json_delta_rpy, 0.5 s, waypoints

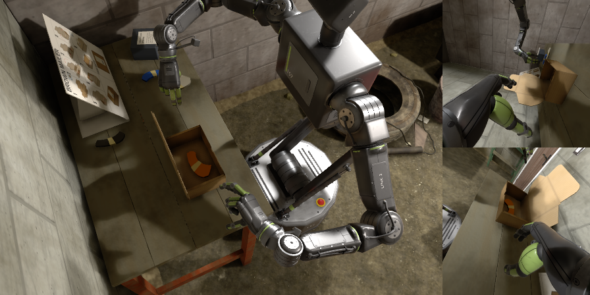R 441 -254 916, 1 0 -100, 35 94 0, 65, tips 15 7 125, 24 87 125, 6 87 125, -10 40 66, -21 39 60. L 468 253 990, 62 -55 -56, 27 82 -50, 96, tips 15 12 123, 24 -106 124, 6 -106 125, -10 -40 67, -22 -39 60. Base. Camera 613 589 1995, -18 -45 -87, -91 41 -2

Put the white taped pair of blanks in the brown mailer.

{"right": {"position": {"x": -38.5, "y": -118.8, "z": -38.5}, "rotation": {"roll": 0.1, "pitch": 0.8, "yaw": 35.4}, "thumb": {"thumb_x": 0.1, "thumb_y": -0.1, "thumb_z": 0.0}, "index": {"index_x": 0.0, "index_y": 0.2, "index_z": 0.0}, "middle": {"middle_x": 0.0, "middle_y": 0.2, "middle_z": 0.0}, "ring": {"ring_x": -0.1, "ring_y": 0.0, "ring_z": -0.1}, "little": {"little_x": 0.3, "little_y": 0.0, "little_z": 0.1}}, "left": {"position": {"x": 0.0, "y": -0.6, "z": 0.2}, "thumb": {"thumb_x": 0.1, "thumb_y": -0.3, "thumb_z": 0.0}, "index": {"index_x": 0.1, "index_y": 0.5, "index_z": 0.0}, "middle": {"middle_x": 0.1, "middle_y": -0.2, "middle_z": 0.0}, "ring": {"ring_x": -0.1, "ring_y": 0.0, "ring_z": -0.2}, "little": {"little_x": 0.2, "little_y": 0.0, "little_z": 0.0}}, "base": {"forward": 0.0, "left": -0.1, "turn_left": 0.0}}
